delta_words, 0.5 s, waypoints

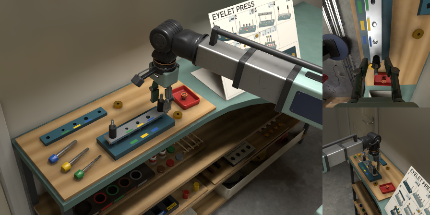R 50 747 873, 0 100 -1, -67 0 75, 44. Camera 842, 5 66 75, 100 -7 0

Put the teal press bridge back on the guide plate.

R left 25 up 43 near 5
